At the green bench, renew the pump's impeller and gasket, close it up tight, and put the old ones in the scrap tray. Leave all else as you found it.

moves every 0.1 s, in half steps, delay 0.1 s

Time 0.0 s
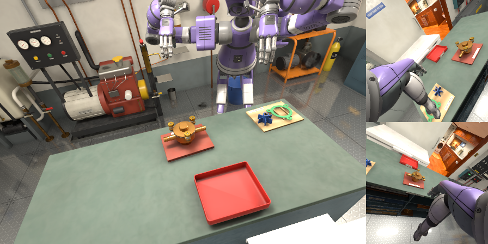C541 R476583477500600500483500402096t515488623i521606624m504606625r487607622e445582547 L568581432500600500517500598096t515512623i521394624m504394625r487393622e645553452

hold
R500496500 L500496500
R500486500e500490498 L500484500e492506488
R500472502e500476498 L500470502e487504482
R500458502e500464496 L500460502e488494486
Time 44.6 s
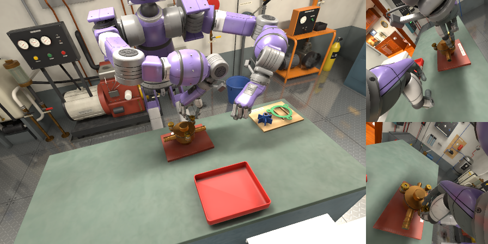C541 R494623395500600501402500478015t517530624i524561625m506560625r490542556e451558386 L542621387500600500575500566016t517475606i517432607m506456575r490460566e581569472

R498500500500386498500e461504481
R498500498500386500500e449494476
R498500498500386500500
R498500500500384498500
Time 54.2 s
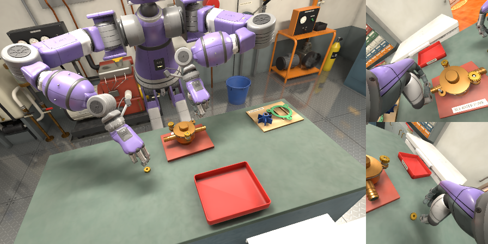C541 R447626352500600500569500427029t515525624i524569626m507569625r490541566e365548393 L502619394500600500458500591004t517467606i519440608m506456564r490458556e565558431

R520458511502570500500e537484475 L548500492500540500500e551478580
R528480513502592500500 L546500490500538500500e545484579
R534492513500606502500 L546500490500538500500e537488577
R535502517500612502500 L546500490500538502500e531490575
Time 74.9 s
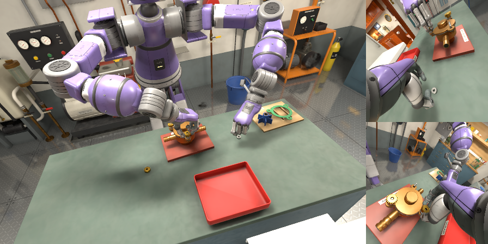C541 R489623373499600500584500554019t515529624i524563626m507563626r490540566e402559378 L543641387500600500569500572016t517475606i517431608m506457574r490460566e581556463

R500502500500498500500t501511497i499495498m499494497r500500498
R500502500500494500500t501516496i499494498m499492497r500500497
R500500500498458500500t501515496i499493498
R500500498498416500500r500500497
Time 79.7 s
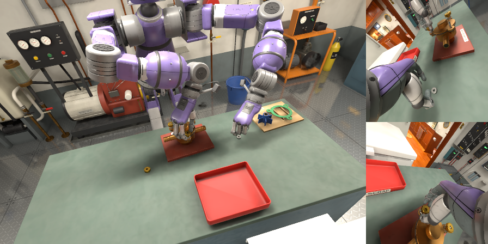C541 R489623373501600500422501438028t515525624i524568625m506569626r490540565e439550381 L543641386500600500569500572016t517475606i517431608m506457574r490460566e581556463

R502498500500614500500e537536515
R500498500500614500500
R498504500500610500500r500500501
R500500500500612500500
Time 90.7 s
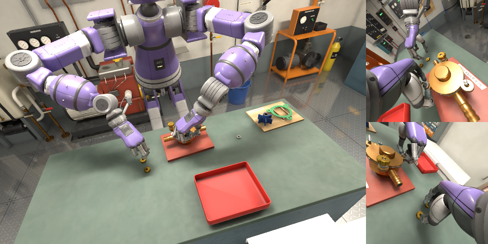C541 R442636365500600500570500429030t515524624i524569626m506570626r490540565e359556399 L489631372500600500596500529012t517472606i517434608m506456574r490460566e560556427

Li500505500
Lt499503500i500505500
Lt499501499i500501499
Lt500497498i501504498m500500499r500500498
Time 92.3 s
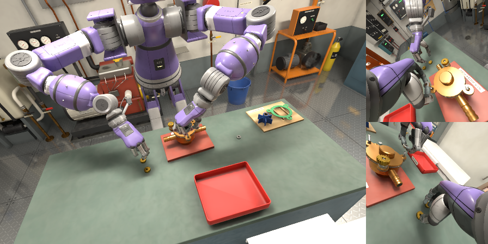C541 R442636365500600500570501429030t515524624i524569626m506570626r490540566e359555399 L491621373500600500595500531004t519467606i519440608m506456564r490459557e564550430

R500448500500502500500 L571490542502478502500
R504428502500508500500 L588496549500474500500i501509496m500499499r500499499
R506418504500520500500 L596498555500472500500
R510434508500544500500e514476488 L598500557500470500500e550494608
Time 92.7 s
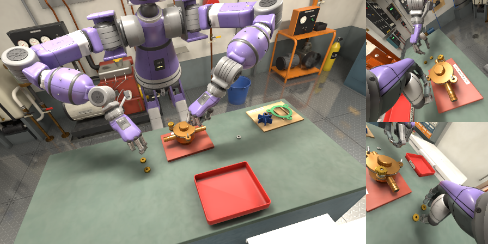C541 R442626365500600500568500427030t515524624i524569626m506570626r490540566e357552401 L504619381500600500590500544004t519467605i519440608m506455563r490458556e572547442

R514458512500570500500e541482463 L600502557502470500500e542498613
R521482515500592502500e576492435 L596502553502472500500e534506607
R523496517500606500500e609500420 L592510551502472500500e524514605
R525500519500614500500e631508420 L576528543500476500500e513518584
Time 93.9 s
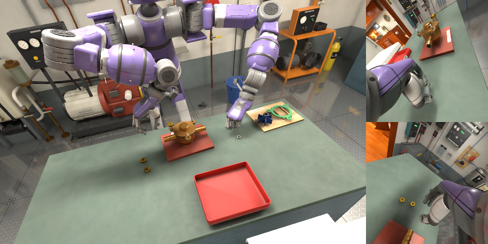C541 R455615375501600499402501481030t515524624i524569626m506570626r490540566e413539378 L539648400500600500569500572004t519467606i518440608m506455562r490457556e583559471

R523502519500612500500 L500512500
R525502519500612500500 L500504500
R525500519500614500500 Lt499494497
R525500519500614498500e460508499
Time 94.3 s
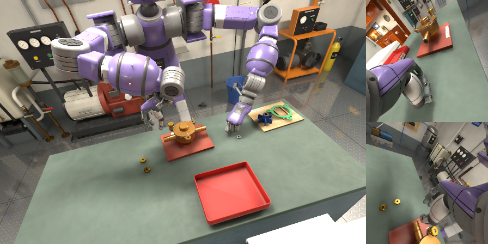C541 R460616380500600499419500559030t515524624i524569626m506570626r490540566e415545377 L539652400500600500569500572004t519467606i518440608m506455562r490457556e582560469

R523502517500612498500
R523500517500612498500
R523502519500612498500
R523500519500614498500
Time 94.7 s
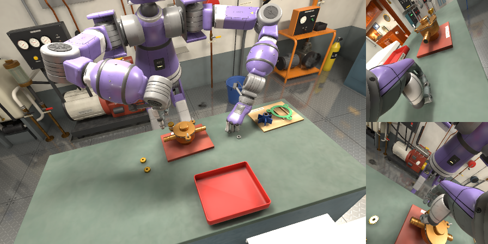C541 R466616384499600499500501600030t515524624i524569626m506570626r490540566e401547378 L539652400500600500569500572004t518467606i518440608m506455562r490457556e582560469

R523500517500612498500e425486517
R521502517500600498500e437478518
R517506515500588498500e451476518
R512506512500560498500e468478513
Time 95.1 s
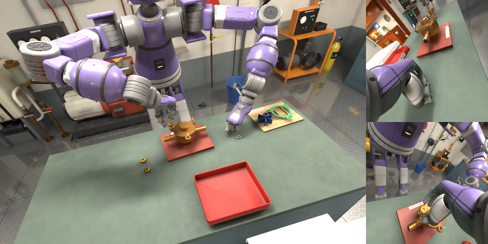C541 R470616387499600500564501577030t515524624i524569626m506570626r490540566e391544380 L539652400500600500569500572004t518467606i518440608m506455562r490457556e582560469

R506506508500536498500
R502504504500516498500
hold
R500500500
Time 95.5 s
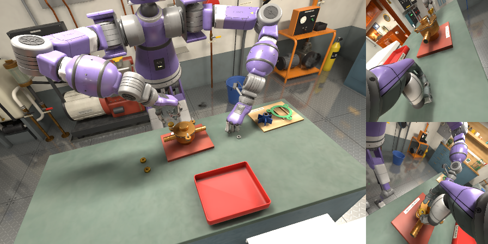C541 R472617389499600500585500553030t515524624i524569626m506570626r490540566e386541382 L539652400500600500569500572004t518467606i518440608m506455562r490457556e582560469

hold
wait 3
R500504498 Lt499497499i501505498
R500510498 Lt500499500i500501500
R500520498 L500500500t500501500i500499500
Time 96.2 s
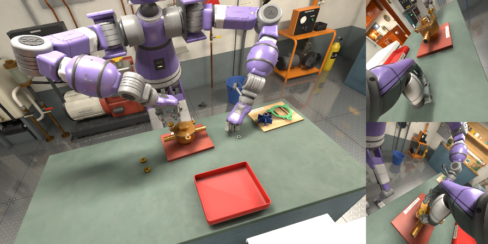C541 R472617389500600500584500554030t515524624i524569626m506570626r490540566e386541382 L539652400500600500569500572004t518467606i518440608m506455562r490457556e582560469

R500526498500502500500 L500496500t500502500i500498500
R500526498 L500474500t500503500i500498500
R500518500 L500452498t500503501i500498500
R500510502 L500448500t499507499i499493499m500501504r500501504
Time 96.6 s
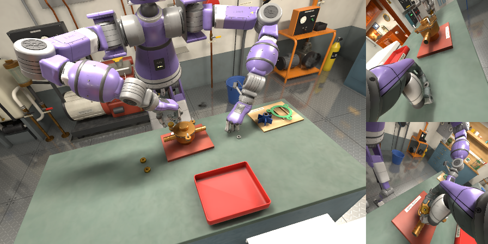C541 R472623388500600500585500553030t515524624i524569626m506570626r490540566e387544382 L539649400500600500569500572009t518470606i518438608m506455562r490457556e583558472

L500458502t499504500m500502507r500503506
L500474500m500501508r500503507
Li500499500m500501507r500501506
Lm500500505r500500504
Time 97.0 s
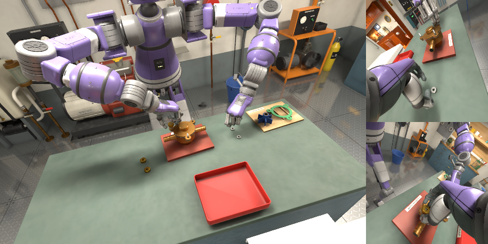C541 R472623389500600500585500553030t515524624i524569626m506570626r490540566e387544381 L539641400500600500569500572016t517474606i517431607m506456570r490460562e583557474

hold
Rt500502500i500497500m500497500 Lr500500501
Rt500504500i500495500m500495500 Lm500500501r500500501
R500500498500498500500i500495500m500495500
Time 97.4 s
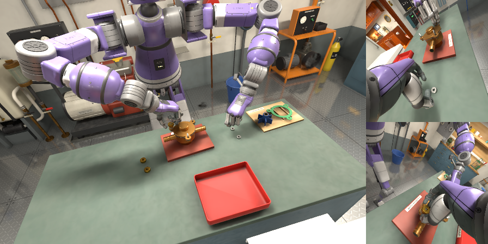C541 R472623389500600500585500553028t515525624i524568626m506568626r490540566e387544381 L539641400500600500569500572015t517474607i517432608m506456574r490460565e583557474

Rt500504500i500494500m500494500
Rt500503500i500499500m500494500
R500500500500498500500t500503500m500497499
Rt499500500i500497499
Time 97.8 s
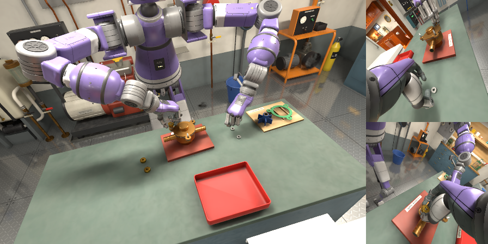C541 R472623388500600500584500554019t515529624i524564626m506563626r490540566e387544381 L539641400500600500569500572015t517474607i517432608m506457574r490460566e583557474

Rt500508498i499492498m500495498r500500499
Rt501515495i498489497m499491496r500500497
R500500500500498500500t502520493i498488496m499489495
Rr500500497
Rt502513496i499491497m500493497r500500497
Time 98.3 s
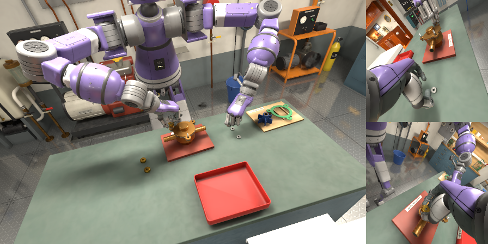C541 R472623389500600500583500555016t515531624i524562625m506561625r490540564e388545381 L539641400500600500569500572015t517474607i517432608m506457574r490460566e583557474

R500500500500496500500i498491498
R500498500500476500500r500500497
R500498500500458500500r500501497
R500500500500448500500
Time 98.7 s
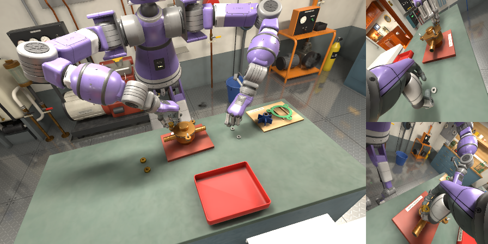C541 R472623389500600500580500561016t515531624i524562626m506562625r490540561e389546381 L539641400500600500569500572015t517474607i517432608m506457574r490460566e583557474

R498500500500446500500m500493498r500501497
R498500500498444500500
R498500500498442500500
R498500500500426502500t500513496r500501499
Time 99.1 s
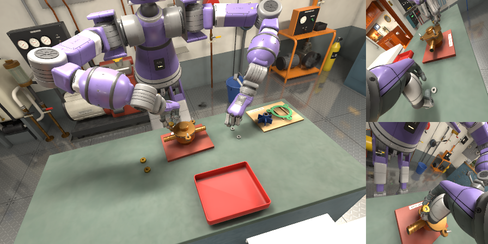C541 R472623389500600500550500587016t516531624i524562626m506561625r490542557e396550379 L539641400500600500569500572015t517474607i517432608m506457574r490460566e583557474

R498500498500404502500
R500500498500394500500t501515495i498490496m500492496r500501499e592498495
R498500498498392500500t500513496i499491497m500493497
R498500498498392500500
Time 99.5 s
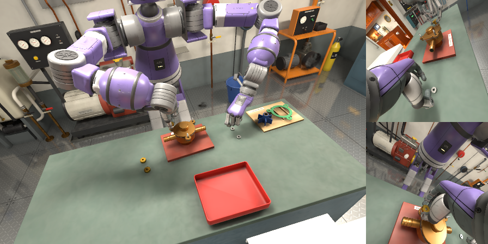C541 R472623389501600500488500599016t515531624i524562626m506561626r490543556e412551377 L539641400500600500569500572015t517474607i517432608m506457574r490460566e583557474

R498500498498394502500
R498500498500392502500i498493497
R500500498500392500500t502514496i498493498e550482510
R500500500500390500500t502516496i498493498m500492497
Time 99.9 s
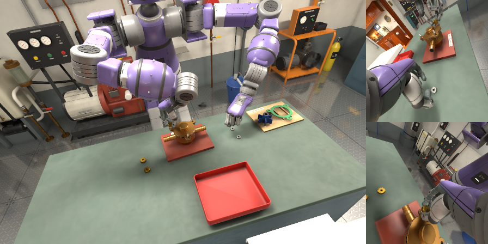C541 R472623389500600500415500552015t514530624i524560625m505561625r490543556e429549378 L539641400500600500569500572015t517474607i517432608m506457574r490460566e583557474

R498500500498392500500t503518494i498491497m500491496
R498500498498392500500t503520493i498490497m500490496
R500500498500394500500t502521493e508468506
R498500498500392500500
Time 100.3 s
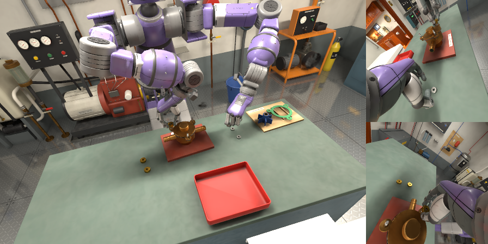C541 R472623389501600500401501486015t515530624i524560625m505561625r490543556e433545380 L539641400500600500569500572015t517474607i517432608m506457574r490460566e583557474

R498500498500390500500
R498500498500392500500
R498500498500392500500e456478495
R498502498502394500500e434486490
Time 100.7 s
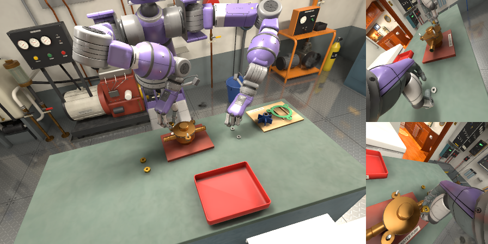C541 R472623389500600500441500419015t515530624i524560625m505560625r490543556e431538380 L539641400500600500569500572015t517474607i517432608m506457574r490460566e583557474

R498502498502394500500 Le500496498
R498500498500392500500m501493497
R498502500502394500500e396486502
R498502500502394500500e364524503
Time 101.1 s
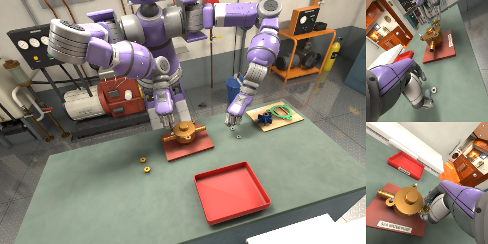C541 R472623389499600500527500404015t516530624i524560626m506560625r490543556e410533379 L539641400500600500569500572015t517474607i517432608m506457574r490460566e583556474

R498502500502394498500e350548513
R498502500502394498500e371546522
R498502500502398498500t499520493i498489496
R500502498502434498500
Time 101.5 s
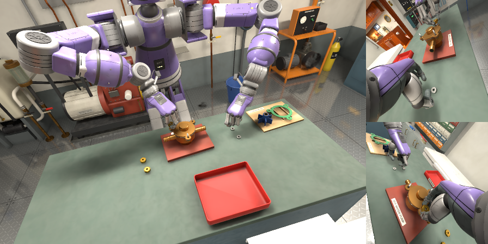C541 R472623389499600500586501449015t516531624i524561626m506561625r490543556e387538383 L539641400500600500569500572015t517474607i517432608m506457574r490460566e583556474

L500500500
hold
hold
R500500498502500500500t499516495i498491497m500493497e492510500
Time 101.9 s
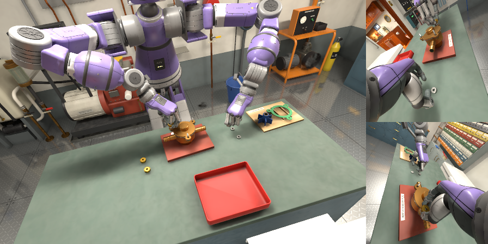C541 R472623389499600500595500468015t516531624i524561626m506561625r490543556e386536383 L539641400500600500569500572015t517474607i517432608m506457574r490460566e583556474

Rt500506498i499497499m500497499e492514502
Rt500499500i500501500m500501500
R500500500500508500500t500499500i500501500m500501500e494520500
R500502500500546500500t500498500i500502500m500502500e498548494
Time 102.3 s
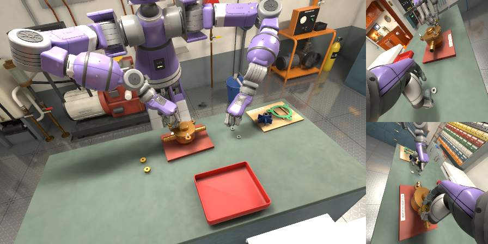C541 R472623388499600500595501468018t516529624i525562626m506562626r490543556e384539383 L539641400500600500569500572015t517474607i517432608m506457574r490460566e583556474

R498500500500588500500t500498500i500502500m500503500
R500500500500610500500t500495500i499505500m500506500r500500501e561556474
R502498500498616498500t499496500i499506499r500499505
R502500500498614500500t499498500i499504499r500497506e615528474
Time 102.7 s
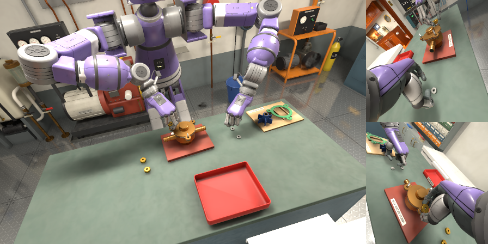C541 R472623388499600501565501424023t516527624i525565626m506565626r490543556e390548380 L538641400500600500569500572015t517474607i517432608m506457574r490460566e583556474

R500500500500612500500r500497507e622520486
R502498500500614502500r500499505e624492494
R502500502500614502500r500500504e622462504
R500500500498614502500e604462510
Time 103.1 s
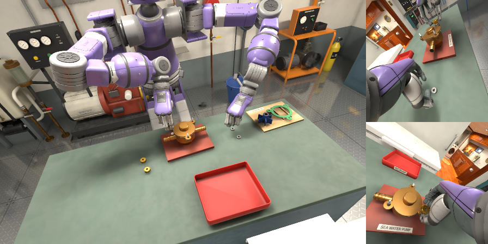C541 R472623388501600501478502402029t515525624i524569625m506569626r490540564e419550377 L539641400500600500569500572015t517474607i517432608m506457574r490460566e583556474

R500500500498614502500e574478511
R500498500500614502500i500499500e556482512
R500498500500612502500e536494509
R500500500500612500500
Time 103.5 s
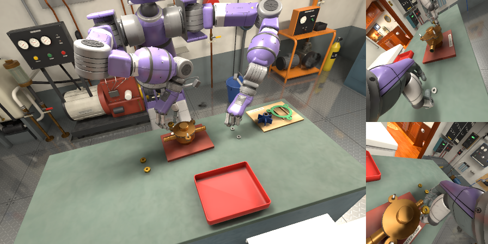C541 R472623388501600500413500450029t515525624i524569625m506569626r490540566e432547379 L539641400500600500569500572015t517474607i517432608m506457574r490460566e583556474

R500500500500614500500 L500500500
R500502500502610500500
R500500500500610500500e472518493
R500500500500614500500
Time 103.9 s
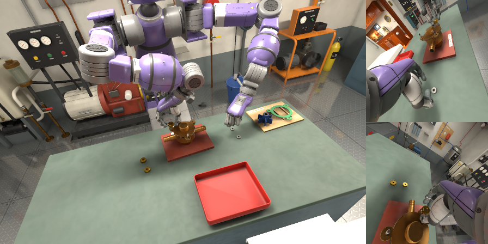C541 R472623389500600500405500531029t515525624i524568625m506569626r490540566e429552378 L539641400500600500569500572015t517474607i517432608m506457574r490460566e583556474

R500500500500612500500
R500500500500614498500
R500500500500612500500
R498500500500612500500
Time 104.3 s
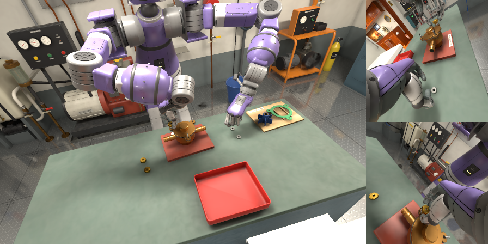C541 R472623389500600499450501586029t515525624i524568625m506569626r490540566e420555377 L539641400500600500569500572015t517474607i517432608m506457574r490460566e583556474

R498500500500612500500
R498500500500614498500
R500500500500612498500
R500500500498612500500
